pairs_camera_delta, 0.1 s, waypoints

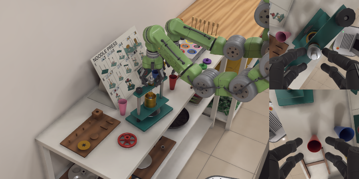R 193 -111 1870, -1 79 62, -68 -46 57, 45, tips 18 -31 146, 18 31 147, -18 31 147, -18 -31 147. L 79 -36 1647, -1 79 62, 100 3 -2, 30, tips 18 23 147, 18 -23 147, -18 -23 146, -18 23 146. Base. Camera 1216, 1 -79 -62

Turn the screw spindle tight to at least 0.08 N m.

R: position x=+0 y=+0 z=+0 rotation rx=-0.1 ry=-0.3 rz=+0.2 grip=-1 thumb thumb_x=+0 thumb_y=+0 thumb_z=+0 index index_x=+0 index_y=+1 index_z=+0 middle middle_x=+0 middle_y=+1 middle_z=+0 ring ring_x=+0 ring_y=+1 ring_z=+0 | L: position x=+0 y=+0 z=+0 rotation rx=+0.0 ry=+0.1 rz=+0.1 grip=-1 thumb thumb_x=+0 thumb_y=+1 thumb_z=+0 index index_x=+0 index_y=+0 index_z=+0 middle middle_x=+0 middle_y=+0 middle_z=+0 ring ring_x=+0 ring_y=-1 ring_z=+0 | base forward=+0 left=+0 turn_left=+0.0
